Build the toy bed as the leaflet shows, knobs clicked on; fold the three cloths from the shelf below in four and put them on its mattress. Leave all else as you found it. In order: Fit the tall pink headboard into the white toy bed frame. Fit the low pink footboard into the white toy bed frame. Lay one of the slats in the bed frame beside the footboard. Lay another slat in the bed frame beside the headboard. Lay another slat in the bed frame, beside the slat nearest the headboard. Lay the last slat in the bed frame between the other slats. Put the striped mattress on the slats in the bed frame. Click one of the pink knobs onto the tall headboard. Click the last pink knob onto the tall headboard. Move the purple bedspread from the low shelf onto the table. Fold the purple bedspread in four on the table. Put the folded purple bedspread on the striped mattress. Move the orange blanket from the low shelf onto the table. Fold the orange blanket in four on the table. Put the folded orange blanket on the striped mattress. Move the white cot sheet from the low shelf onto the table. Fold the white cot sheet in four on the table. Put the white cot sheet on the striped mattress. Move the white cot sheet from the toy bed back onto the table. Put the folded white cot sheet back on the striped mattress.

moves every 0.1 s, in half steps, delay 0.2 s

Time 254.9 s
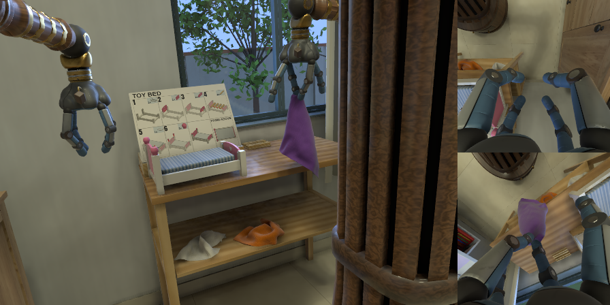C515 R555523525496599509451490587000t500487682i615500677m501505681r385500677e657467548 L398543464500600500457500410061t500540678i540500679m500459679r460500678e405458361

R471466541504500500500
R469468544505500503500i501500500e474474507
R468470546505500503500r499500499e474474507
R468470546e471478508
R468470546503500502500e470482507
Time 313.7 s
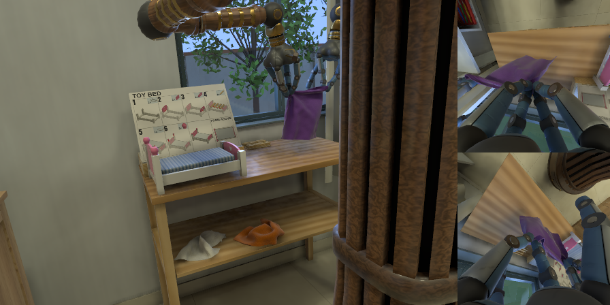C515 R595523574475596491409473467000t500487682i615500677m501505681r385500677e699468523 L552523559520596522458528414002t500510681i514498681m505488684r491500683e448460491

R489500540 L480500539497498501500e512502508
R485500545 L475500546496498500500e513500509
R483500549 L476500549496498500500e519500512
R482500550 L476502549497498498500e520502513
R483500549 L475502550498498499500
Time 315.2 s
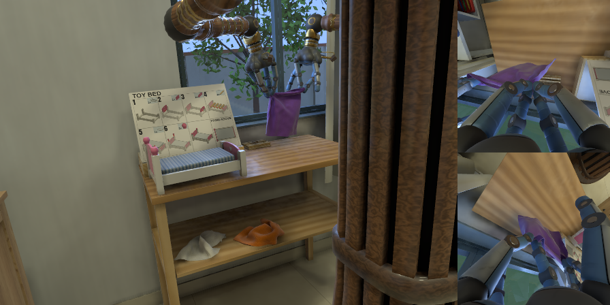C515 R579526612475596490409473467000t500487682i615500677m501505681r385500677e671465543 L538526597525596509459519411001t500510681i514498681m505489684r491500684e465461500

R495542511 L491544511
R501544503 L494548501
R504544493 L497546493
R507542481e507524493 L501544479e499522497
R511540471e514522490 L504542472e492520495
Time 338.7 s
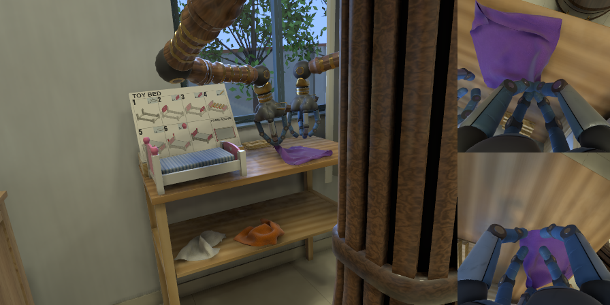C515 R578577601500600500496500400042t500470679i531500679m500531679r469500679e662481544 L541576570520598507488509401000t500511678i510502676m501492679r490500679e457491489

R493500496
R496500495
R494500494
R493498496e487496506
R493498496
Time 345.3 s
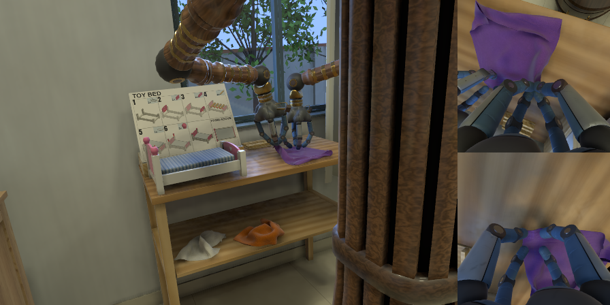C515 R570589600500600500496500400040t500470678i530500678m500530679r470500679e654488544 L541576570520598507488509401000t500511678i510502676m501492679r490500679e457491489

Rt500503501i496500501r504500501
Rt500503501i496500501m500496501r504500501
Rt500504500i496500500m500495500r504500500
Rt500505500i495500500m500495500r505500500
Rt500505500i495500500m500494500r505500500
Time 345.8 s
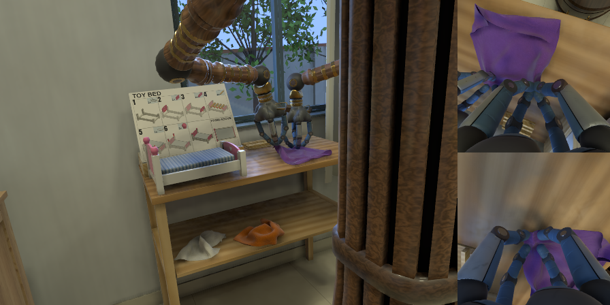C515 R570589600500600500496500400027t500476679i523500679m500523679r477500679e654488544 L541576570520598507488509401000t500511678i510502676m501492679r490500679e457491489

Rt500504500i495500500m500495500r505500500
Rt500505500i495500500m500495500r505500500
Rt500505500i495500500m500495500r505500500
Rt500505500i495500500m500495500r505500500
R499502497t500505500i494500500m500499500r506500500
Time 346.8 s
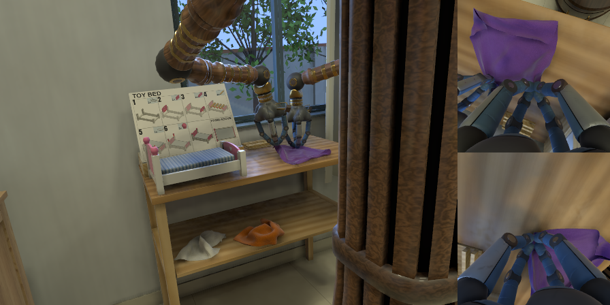C515 R570588600500600500496500400009t500487680i513500681m500515680r486501680e654488544 L541576570520598507488509401000t500511678i510502676m501492679r490500679e457491489

Rt500522486i466500478m500467478r534499478
hold
Rt500522486
hold
R499504497
hold
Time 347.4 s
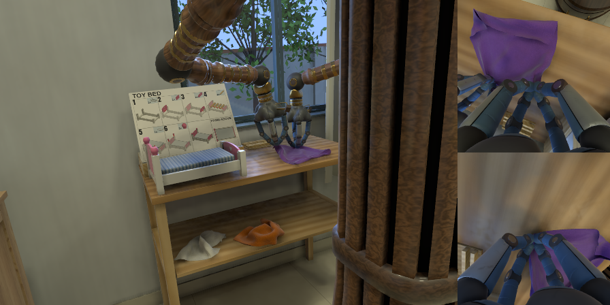C515 R570588600500600500496500400004t500489680i511500680m500513680r487500680e654488544 L541576570520598507488509401000t500511678i510502676m501492679r490500679e457491489

Ri468500477
hold
hold
hold
hold
R499502497
hold
hold
hold
R499504497
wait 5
R500494496 L498492499
R503486495 L498484499
R506474494 L498476499e502482508
R506462494 L499470497501502503500
R507450493 L499462502501506503500
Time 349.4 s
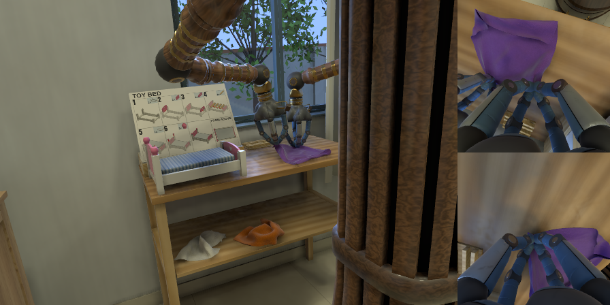C515 R570588599500600500496500400004t500490679i511500680m500513680r487500680e655487544 L541575570520598507489509401000t500511678i510502676m501492679r490500679e457490489

R507444493 L498456506501508503500
R510440495500502500500 L498454511501508503500
R512442493497504501500e512472503 L499456509500508500500
R510442495496508502500e512472503 L498454511502508501500
R509442496498512503500e513474501 L496454510501508503500
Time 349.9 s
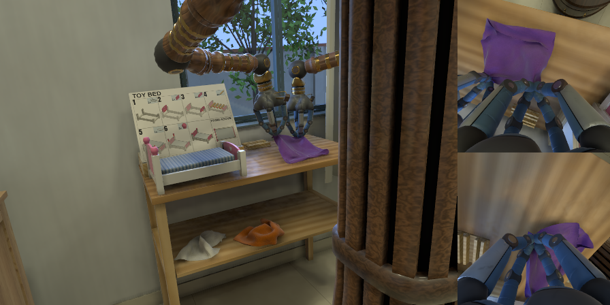C515 R573574598499600500495500400003t500490679i511500680m500513680r487500680e660481544 L541564572518598506483509402000t500511678i510502676m501492679r490500679e457484492

R514442497498514503500 L497456508501510503500
R512440496497514505500 L499454509501510503500
R511442498495514504500 L502454508501508503500e513472513
R511442498495514504500 L499454509501508503500e511470512
R512442496498514503500 L496454510501508503500e511470512
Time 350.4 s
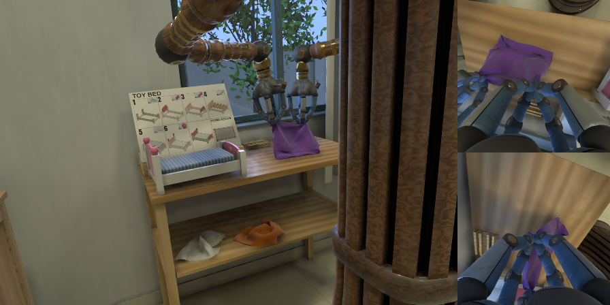C515 R576560598496600499486498401003t500490679i511500680m500513680r487500680e667474543 L541553575517598506475510404000t500511678i510502676m502492679r490500679e458477495

R512442496498514503500 L497456508501508503500
R512442496495514504500 L499454509501510503500
R511442498497514505500e511478498 L499454509502510501500
R511444498497514505500e511476498 L499454509501508503500
R512442496498514503500 L497456508501508503500
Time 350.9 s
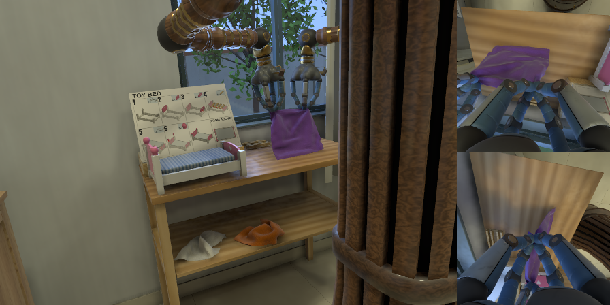C515 R579544597492600497473495404003t500490679i511500680m500513680r487500680e673468542 L541541578515599505468510406000t500511678i510502676m502492679r491500679e460469497

R510450495496512502500 L497460508502508501500
R507458497496510502500r533500477 L498466506502506501500
R504470498498508503500 L498476503501504503500
R504478498499506502500 L499484502
R502488497 L500490500500502500500
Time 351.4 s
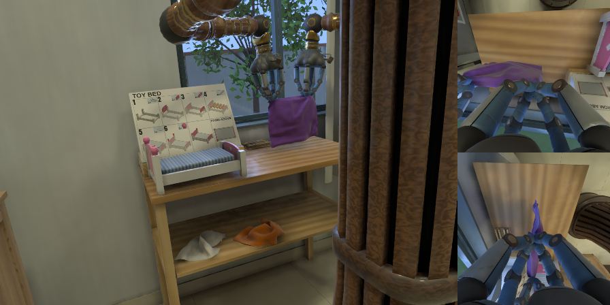C515 R582529597488599495460491409003t500490679i511500680m500513680r487500680e677462540 L540529581513599505459510409000t500511678i510502676m502492679r491499679e462462499

hold
L498498496
L498498496
hold
hold
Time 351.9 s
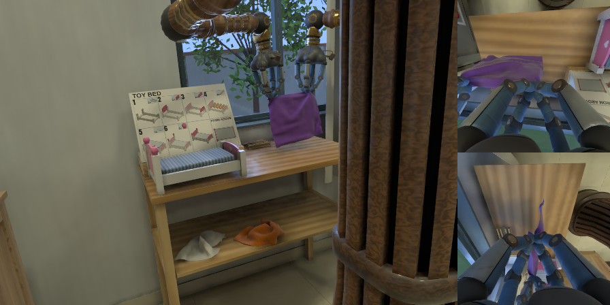C515 R583526597487599495458490410003t500490679i511500680m500513680r487500680e678462540 L541527582513599504458509410000t500511678i510502676m502492679r491499679e463461499

hold
hold
hold
hold
hold
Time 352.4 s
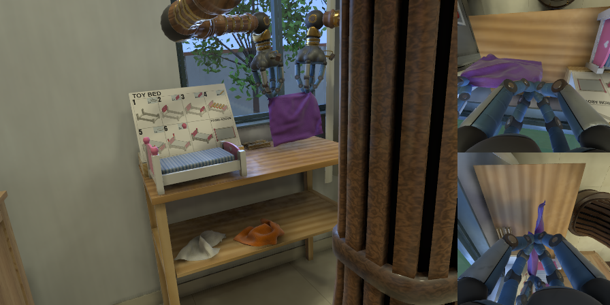C515 R583527597487599495458490410003t500490679i511500680m500513680r487500680e678462540 L540527582513599504458509410000t500511678i510502676m502492679r491499679e463461499

hold
hold
hold
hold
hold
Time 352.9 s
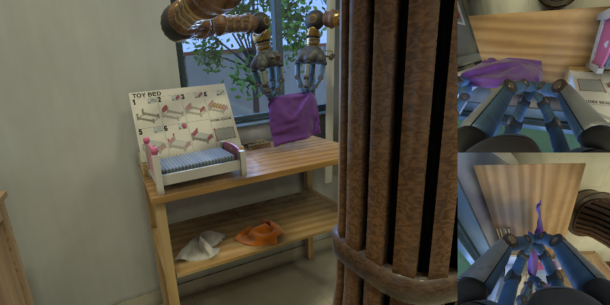C515 R583527597487599495458490410003t500490679i511500680m500513680r487500680e678462540 L540527582513599504458509410000t500511678i510502676m502492679r491499679e463461499

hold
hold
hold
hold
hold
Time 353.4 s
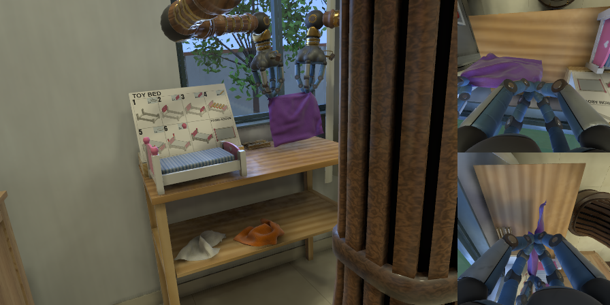C515 R583527597487599495458490410003t500490679i511500680m500513680r487500680e678462540 L540527582513599504458509410000t500511678i510502676m502492679r491499679e463461499

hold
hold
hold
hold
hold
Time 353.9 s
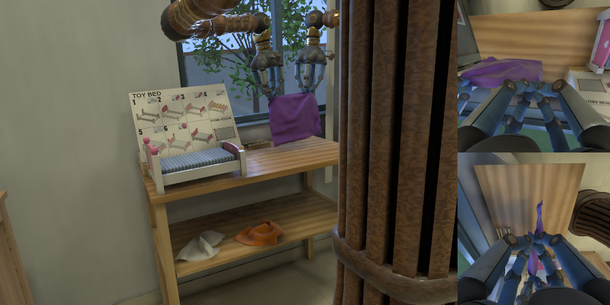C515 R583527597487599495458490410003t500490679i511500680m500513680r487500680e678462540 L540527582513599504458509410000t500511678i510502676m502492679r491499679e463461499

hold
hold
R498498503 L496498502
R496498510 L495500508e511496505
R493500515 L491502513
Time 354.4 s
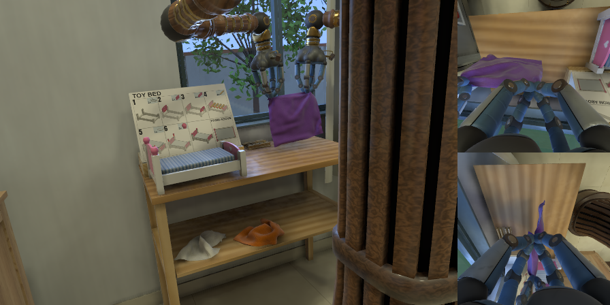C515 R583527597487599495458490410003t500490679i511500680m500513680r487500680e678462540 L540527582513599504458509410000t500511678i510502676m502492679r491499679e463461499

R494502520 L490502520
R493504526e475500513 L487504525
R491504532e469500516 L486504529
R490504534e466502516 L485504531
R491504532e466500516 L485506531
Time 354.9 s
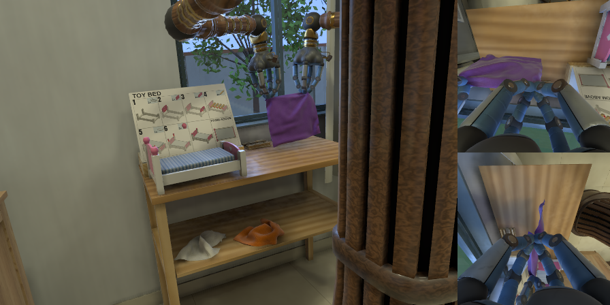C515 R582528604487599495458489410003t500490679i511500680m500513680r487500680e674461542 L538528588513599504458509410000t500511678i510502676m502492679r491499679e466461501

R491506525 L489508524
R495508518 L492510516
R498514506 L494514506
R499518497 L498518496
R503520488 L502522485
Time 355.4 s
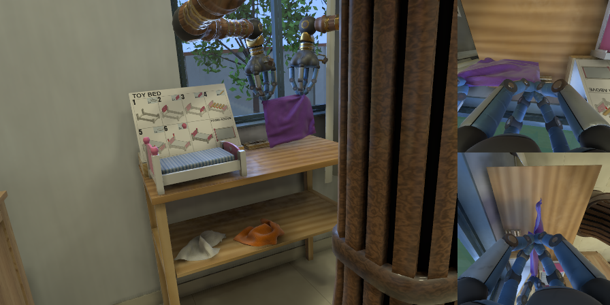C515 R580530612487599495458489410003t500490679i511500680m500513680r487500680e667462545 L535531596513599504458509410000t500511678i510502676m502492679r491499679e471462503

R506524480 L505524477
R507526474 L507526474
R508526472 L507526474e495512497
R508526472 L508526472
R509526470 L509524470
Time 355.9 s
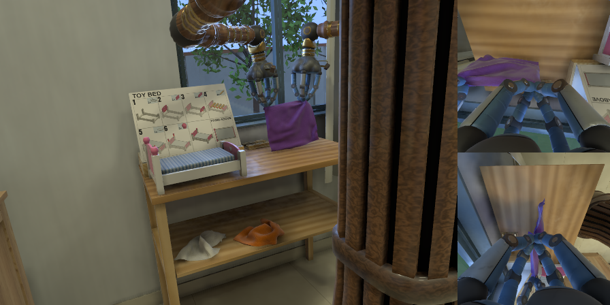C515 R581537608487599495458490410003t500490679i511500680m500513680r487500680e670466543 L536538591513599504458509410000t500511678i510502676m502492679r491499679e469466502

R509522470e513512491 L508524469
R509522470 L508522469
R509522468 L509520468
R510522466 L509522468
R511520469 L511522469
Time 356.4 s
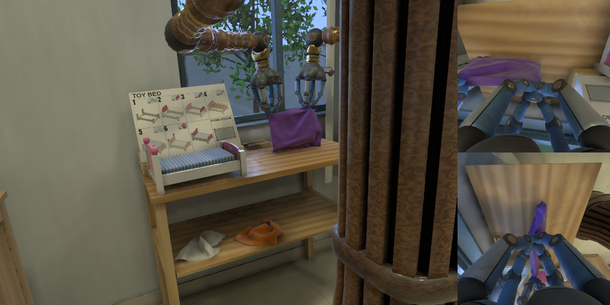C515 R584545600487599495458490410003t500490679i511500680m500513680r487500680e676470540 L539545584513599505458510410000t500511678i510502676m502492679r491499679e465469499

R511520469 L511522469
R509520468 L510520466
R509520468e514512490 L509520468e494512494
R509520468e514510490 L509522468e496510495
R511522469 L509522468
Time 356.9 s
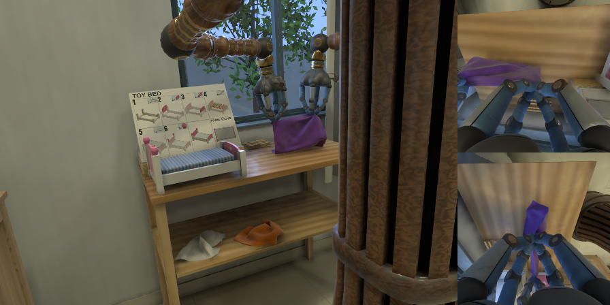C515 R587550593487599495458490410003t500490679i511500680m500513680r487500680e681475535 L542551576513599505458510410000t500511678i510502676m502492679r491499679e461474497

R511522469 L509522468
R511520469 L511520469
R511520469 L511520469
R509522468 L509522468
R509522468 L509522468
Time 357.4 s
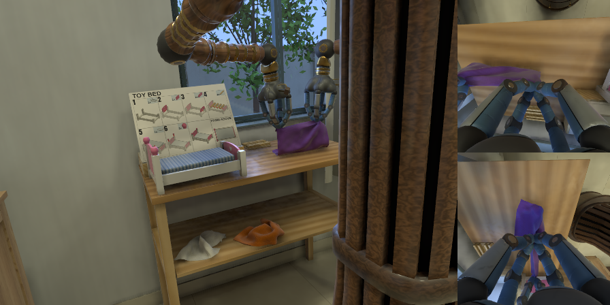C515 R590558584487599495458490410003t500490679i511500680m500513680r487500680e687478531 L545558568513599505458510410000t500511678i510502676m502492679r491499679e459478495

R511520469 L508520469e499510497
R508516472 L508518472
R505514477e507506493 L508514477
R505512482 L505512482
R504506486 L501506487
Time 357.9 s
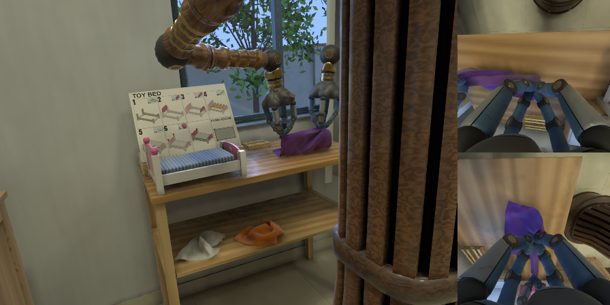C515 R593563576487599495458490410003t500490679i511500680m500513680r487500680e691482526 L548564560513599505458510410000t500511678i510502676m502492679r491500679e457481493

L501502491
R499498497
hold
hold
hold
R498502499 L498498503
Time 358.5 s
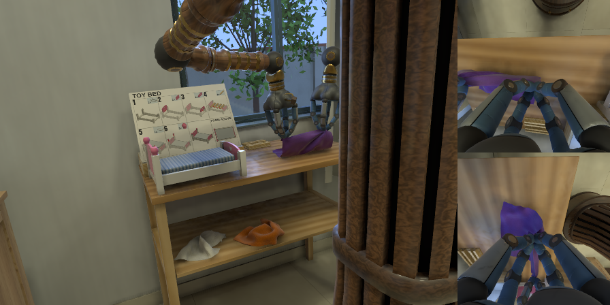C515 R594565574487599495458490410003t500490679i511500680m500513680r487500680e692483525 L548566558513599504458509410000t500511678i510502676m502492679r491499679e457483492

R499504502 L496500507
R500508504 L495500511
R498510506 L495500516
R498514506 L493500522
R499514509 L494502525
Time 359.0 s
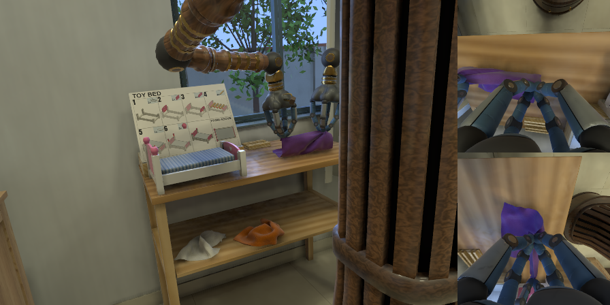C515 R593567575487599495458490410003t500490679i511500680m500513680r487500680e692484525 L548566560513599504458509410000t500511678i510502676m502492679r491499679e457483493

R499512509501504498500 L493502526
R498510506502506497500 L492502523
R497508505502508497500 L493502522502502501500e517494511
R497506505502508497500 L495504518501506503500
R500504504502508494500 L498506515500508504500
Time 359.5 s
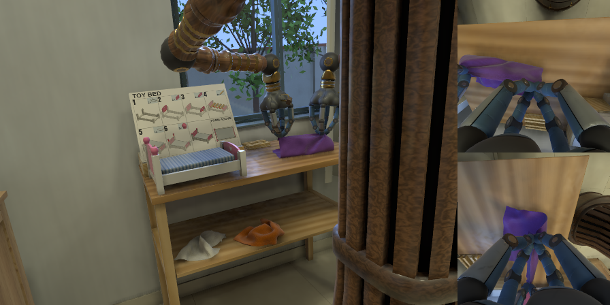C515 R593571578488599496455491411003t500490679i511500680m500513680r487500680e690485526 L546567568513599504458509410000t500511678i510502676m502492679r491499679e461483494

R500504504502508494500 L499508513501508506500
R497504505502508497500 L499508513501508506500
R497504505502506497500 L497508512500510504500
R498504503500506496500 L497508512500510504500
R498506503500508496500 L500508512500508507500
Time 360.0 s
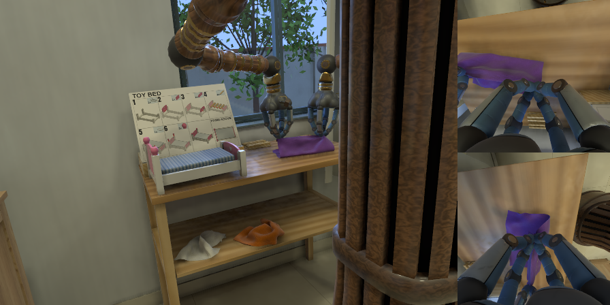C515 R593573580492600498449494415003t500490679i511500680m500513680r487500680e687486528 L546569573509600503451507413000t500511678i510502676m502492679r491499679e466482497

R497506505502508497500 L500508512500508507500
R497504505502508497500 L500506512500510504500
R497504505500508496500 L497506512500510504500
R497504505502508494500 L497508512500508504500
R497506505502508494500e482496513 L500508512501508506500
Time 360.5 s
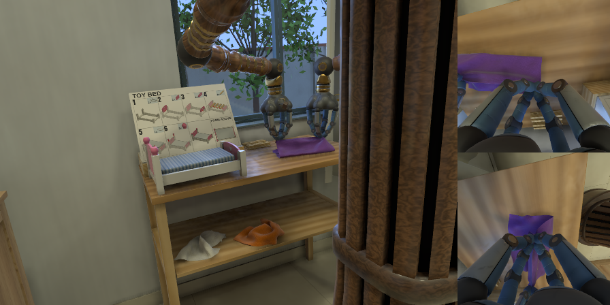C515 R593575582495600499442496418003t500490679i511500680m500513680r487500680e685486530 L545572577504600501442503418000t500511678i510502676m502492679r491499679e472481500

R498506506502506497500 L498510511501510506500
R498508506502506497500 L499512513500506504500
R498510506502506497500 L499516513501502503500
R498512506 L498518515502502501500
R497514508 L496520517
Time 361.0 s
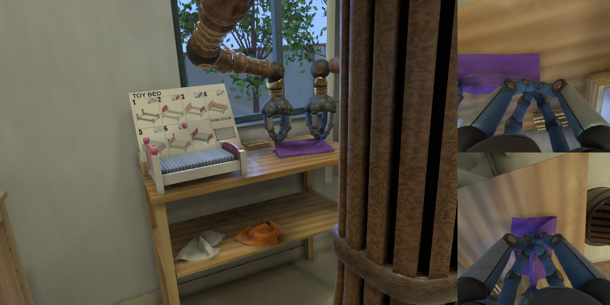C515 R592577585499600500437499422003t500490679i511500680m500513680r487500680e681486532 L545576581500600500437500422000t500511678i510502676m502492679r491499679e479482502

R498518511 L496520517
R498518511 L498522515
R499518509 L498522515e535508508
R499518509 L496522514
R498516506 L497518508
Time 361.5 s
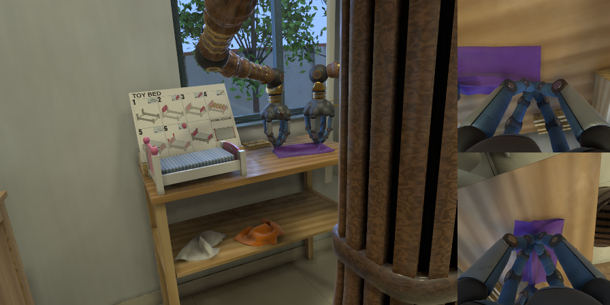C515 R592582588500600500437500423003t500490679i511500680m500513680r487500680e679489533 L545582586500600500436500423000t500511678i510502676m502492679r491499679e485485503

R499514502 L498516503
R498510496 L497512501
R499506497 L499508497
L499504497
L499500497500500500500
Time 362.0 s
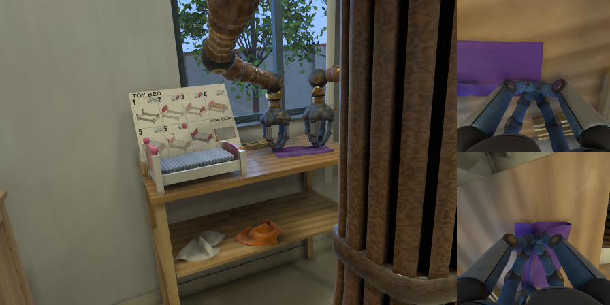C515 R592587589499600500437500423003t500490679i511500680m500513680r487500680e677491533 L544587589500600500436500423000t500511678i510502676m502492679r491499679e490487503

R499498497
hold
Rt500520487i469500478r532500478 Lt500483489i477498484m498529479
R500498500t500510491i480500485m500481485r521500485 Lt500491493i487498490m498517486r517500487
R502498501t500492497i503500495m500503495r498500495 Lt500508499i506498498m498495496r494500497
R502498501t500479500i521500500m500518499r481500499 Lt500520503i519498503m498476503r479500502
R502498501t500478502i522501501m500521501r480501500 Lt500518502i520498504m498479501r478501501
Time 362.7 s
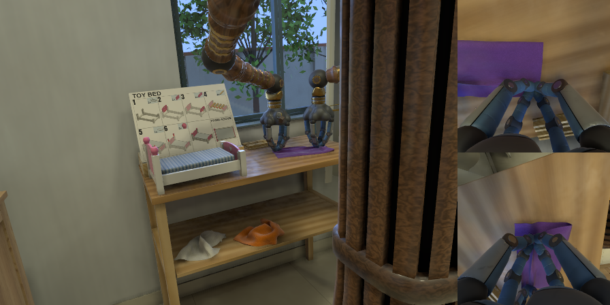C515 R592587589499600501437500423003t500490679i511500680m500513679r487500680e677491533 L544587589500600500436500423001t500512678i510502676m502492679r491500678e490487503

R502498501t500485502r483500502 Lr484500502
R502498501t500495501i507500501m500507502r493500501 Lr494500500
R502498501i501500500 L498496499
R502498501t500501500
R502498501m500499500 Lt500499500
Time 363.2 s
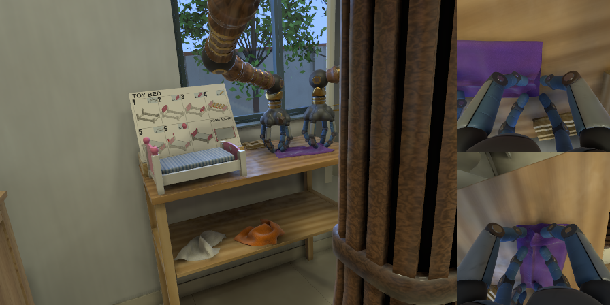C515 R593587590500600500437500423047t500466679i533500679m500533679r467500679e677491533 L544588589500600500436500423042t500531679i530500678m500470678r469500679e490487503

R502498501
R502498501
R502498501 L497498498
R502498501
R502498501
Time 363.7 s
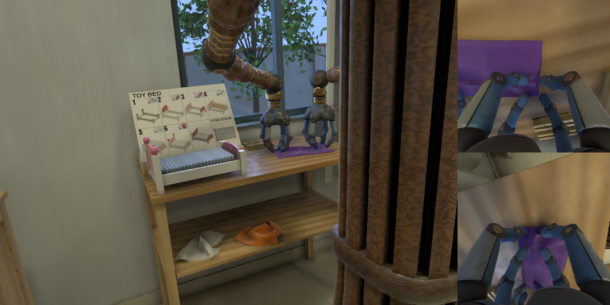C515 R594588591500600500437500423046t500467679i533500679m500533679r467500679e677491533 L544587589500600500436500423042t500530679i531500679m500469678r469500678e491487503

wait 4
L499496497
hold
hold
hold
R499494497 L498488496
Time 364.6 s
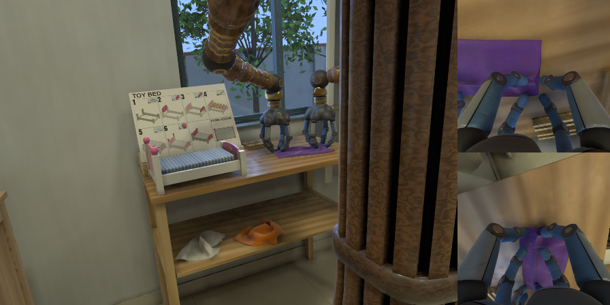C515 R594588592500600501437500423046t500467679i533500679m500533679r467500679e677491533 L544587589500600500436500423041t500530679i531500679m500469678r469500678e490487503

R499490497 L498478496
R498486499e492490509 L498468496
R499482497498500499500 L498460496
R499478497 L493452493500498500500
R499476497 L483450486498496499500e476476501
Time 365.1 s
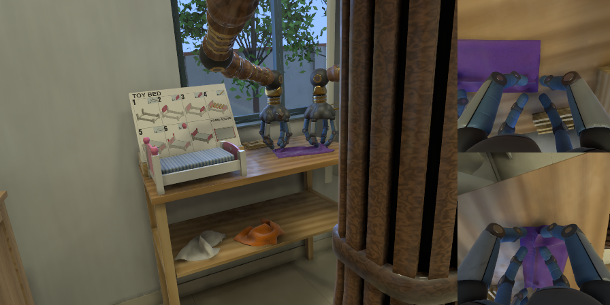C515 R594586592500600500437500423046t500467679i533500679m500533679r467500679e677490533 L544582589500600500436500423041t500530679i531500679m500469678r469500678e489485504

R499476494 L472452480498492499500e465472499
R500476493 L464458475500488500500e455480493
R500478493 L461460472500488500500
R499478490 L457460470498488499500
R500480486 L459460471498488499500
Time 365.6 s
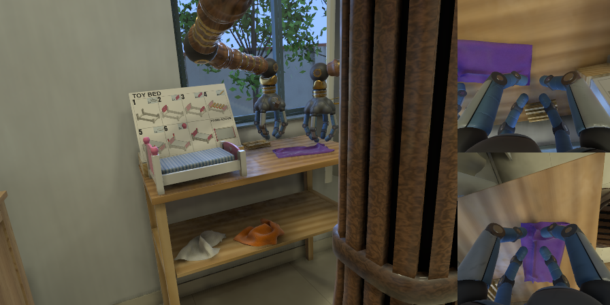C515 R594580591500600500437500423046t500467679i533500679m500533679r467500679e678487534 L537570585500600501442500418041t500530679i531500679m500469678r469500678e477478502

R501480484 L459460471498488499500
R502482482 L459462471497488501500
R502482482 L459462471497488501500e462480485
R501484484 L465466473500490500500e467480488
R500486486 L471472479500492500500
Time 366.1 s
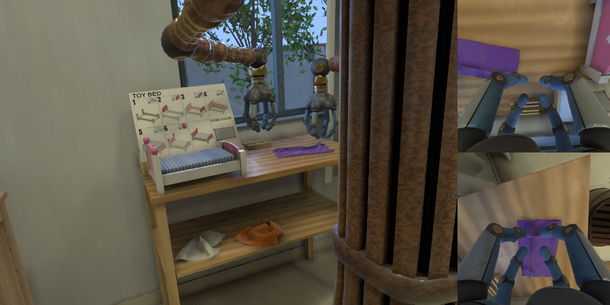C515 R595575588500600500437500423046t500467679i533500679m500533679r467500679e681485533 L526560577500600500452500412041t500530679i531500679m500469678r469500678e462475497

R500490488 L477480483498494499500
R501494491 L484486488498496499500
L493490493
hold
hold
